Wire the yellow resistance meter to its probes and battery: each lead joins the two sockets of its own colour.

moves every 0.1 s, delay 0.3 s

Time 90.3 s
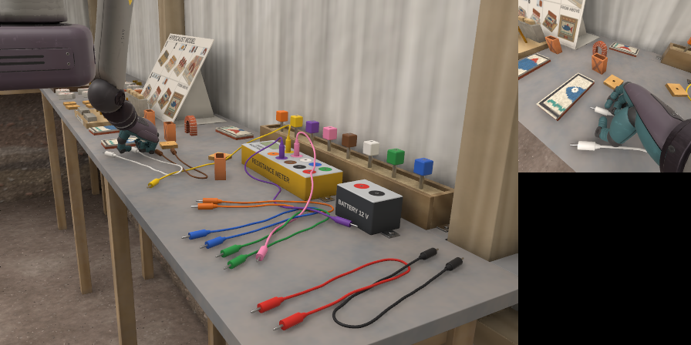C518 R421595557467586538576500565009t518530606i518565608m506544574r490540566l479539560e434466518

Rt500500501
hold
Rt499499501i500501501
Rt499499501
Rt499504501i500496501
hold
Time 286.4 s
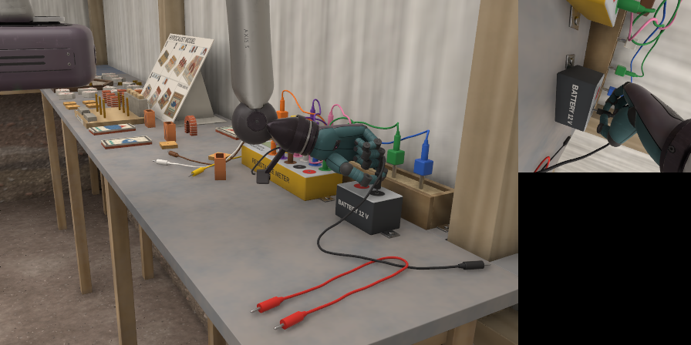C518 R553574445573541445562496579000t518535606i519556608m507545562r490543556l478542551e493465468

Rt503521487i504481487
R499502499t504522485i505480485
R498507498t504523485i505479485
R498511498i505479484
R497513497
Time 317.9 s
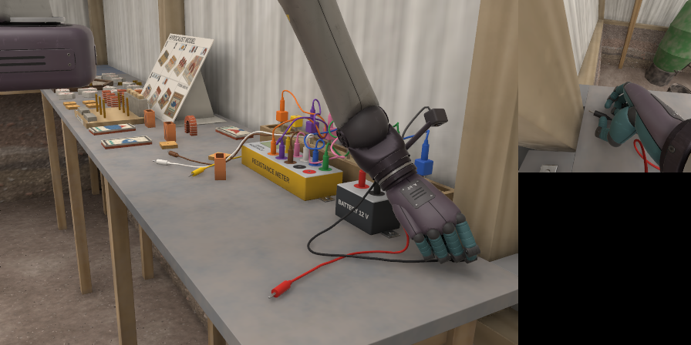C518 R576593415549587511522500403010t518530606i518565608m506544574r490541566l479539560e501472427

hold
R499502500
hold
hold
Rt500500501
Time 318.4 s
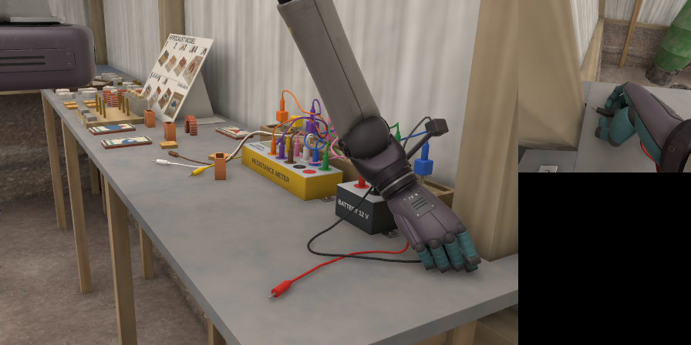C518 R576596415549587511522500403009t518530606i518564607m506544574r490541566l479539560e501475428

Rt499500501
Ri500500501
Rt499505501i500496501
hold
Rt500504500i501495500
Rt500502500i501495500
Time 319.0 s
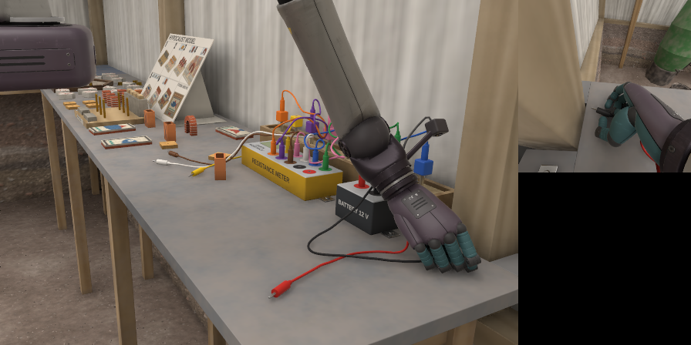C518 R576596415549587511522500402009t518530606i518564607m506544574r490541566l479539560e501475428

Ri500495500
Rt499497500i500498500
Rt500506496i501494496m500500498r500500499l500500499
Rt501514492i503487492m500500497r500500497l501500497
Rt502520489i504483489m500500497
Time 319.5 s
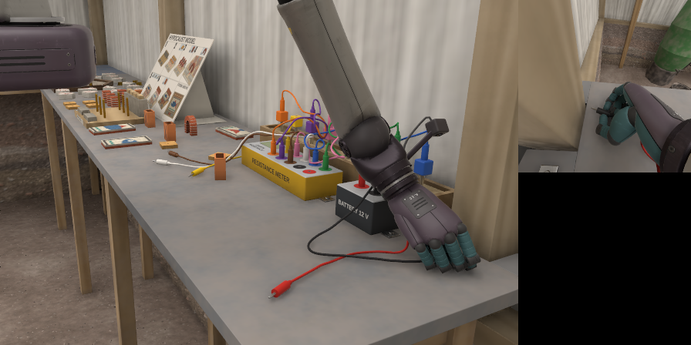C518 R577596415549587511522500402002t518534606i518558608m506544575r490541566l479539560e501475428

Rt502518490m500500497r500500497
R498498500t502519489i504482489m500500497r500500497l501500498
R498493500m500500497l500500498
R495486499m500500497r500500497l500500498
R490481497t502517490i504483489m500500497l500500498
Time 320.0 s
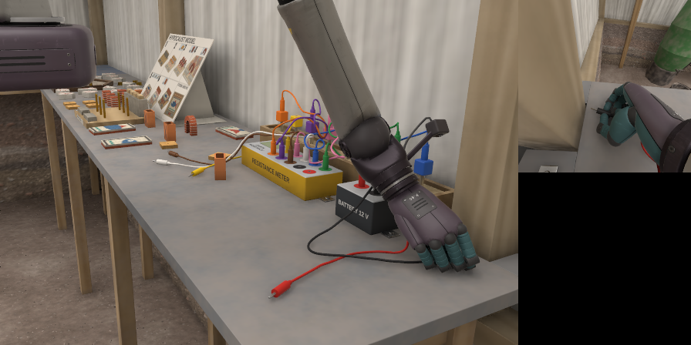C518 R576596415549587511522500403000t518536605i519557607m507544570r490541562l479539556e501475428

R484479496t501513493i503487492m500500497r500501497l500501498
R481481495t501508496i502491495m500500497l500501498
R484486496m500500497r500501498l500501498
R490492497r499501498l500501498
Rm500501498
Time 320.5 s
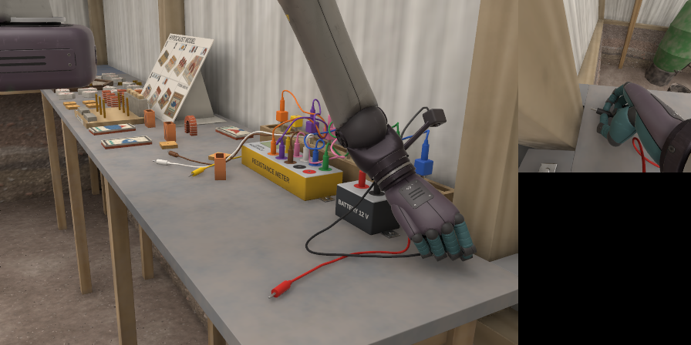C518 R573590414549587511522500403000t518536606i519556608m507544566r490541558l479540553e500467427

hold
hold
R498488502499495502500
R497476503498488504500
R495460505497480508500
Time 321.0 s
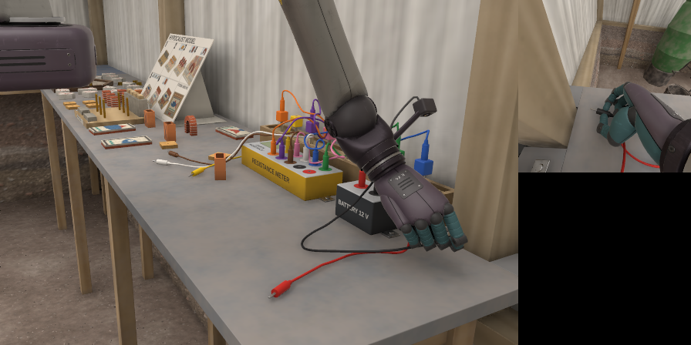C518 R570588413549587511522500403000t518535606i519556608m507545562r490542556l478541551e499465426

R493451507496473511500
R490448509494468512500
R486452511492466512500
R482460512491465511500
R479467513490465511500
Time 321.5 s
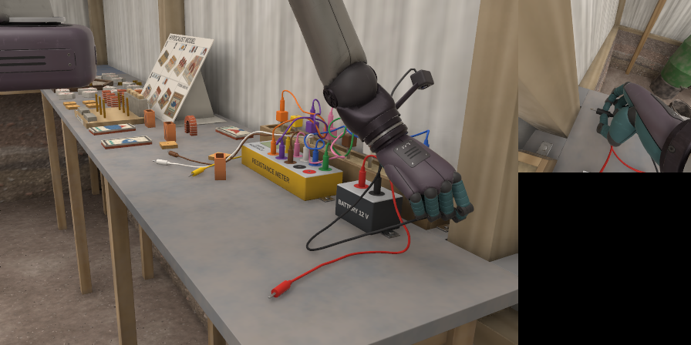C518 R568573416535592519548499413000t518535606i519556608m507545562r490542556l478541551e493449426

R476474513488465510500
R474478514487465508500
R472482515487465507500
R471484515487465506500
R471486516486465504500
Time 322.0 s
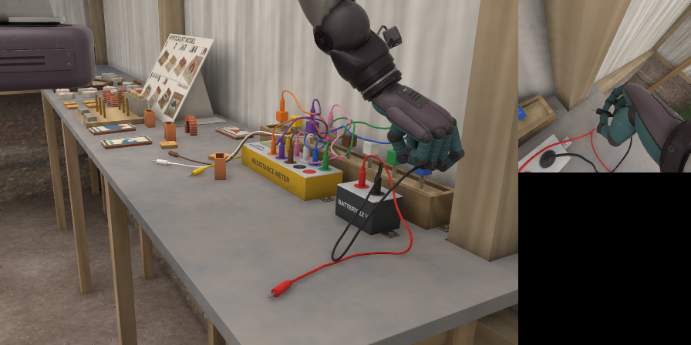C518 R559560421511598515585498447000t518535606i519556608m507545562r490542556l478541551e484434426

R472487517486465503500
R473488518485465501500
R474489520485466500500
R475490521486466498500
R476491523486465497500
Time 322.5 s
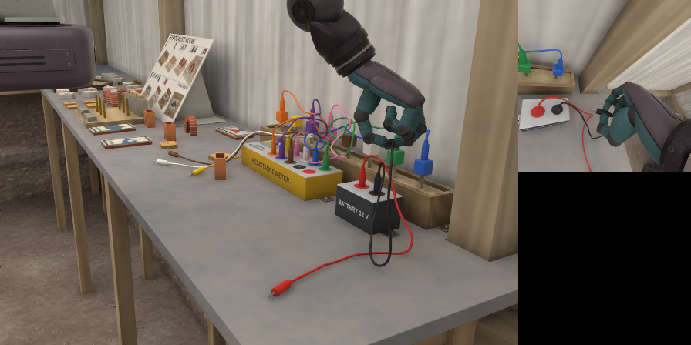C518 R546554427502600495600498500000t518535606i519556608m507545562r490542556l478541551e476426421

R477493524486465495500
R478494526487465494500r500501500l500501500e491496485
R480495528488466493500e493499485
R481496529488466492500e496501485
R482497530489466490500e498503486
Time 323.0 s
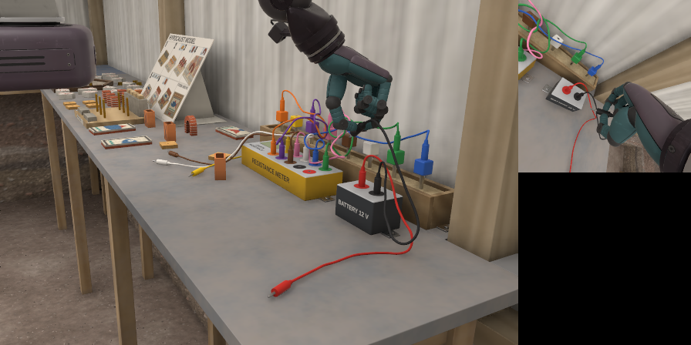C518 R537550437515596479587497548000t518535606i519556608m507545562r490542556l478542551e471422416

R483498532490465489500t502510494i502489493
R483499532492465488500t502512493i502488492
R483499532493465487500t502515492i501485490
R483499532494465487500t502517490i500484488
R483499532496465486500t503518489i503483488
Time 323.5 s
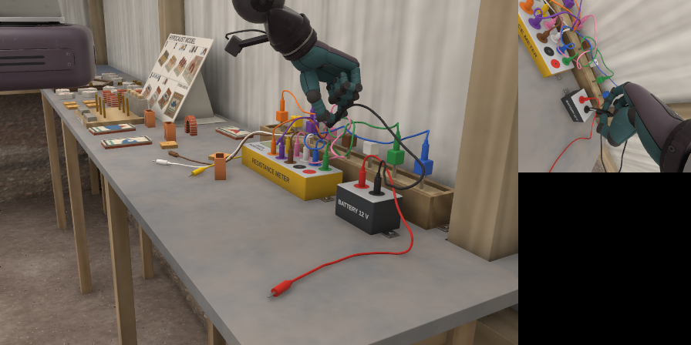C518 R532549448538590477557497582000t518535606i522556608m507545562r490543556l478542551e470423411

R485500532497465486500t503519488i503482487
R485502532499466486500
R487503532500465486500
R488505532501465486500
R491507531503465486500
